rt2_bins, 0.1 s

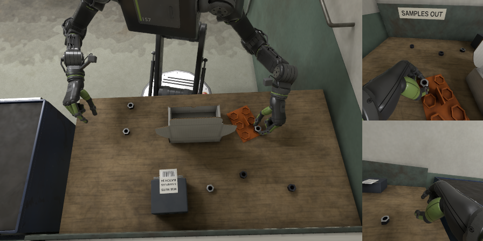R 474 -191 951, 51 52 -69, 85 -16 50, 22, tips 15 21 125, 15 72 125, 6 43 74, -10 40 66, -22 39 60. L 377 438 872, 34 -49 -80, -82 -57 0, 9, tips 15 -31 124, 15 -65 125, 7 -45 63, -10 -43 56, -22 -42 51. Base. Camera 771 244 1774, -38 -11 -92, -19 98 -4

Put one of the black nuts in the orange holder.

0 128 128 128 128 128 128 196 128 128 128 128 128 128 128 128 128 128 128 128 128 128 128 128 128 128 128 128 128 255 128 132 129 127 124 129 128 128 128 128 128 128 128 128 128 128 128 128
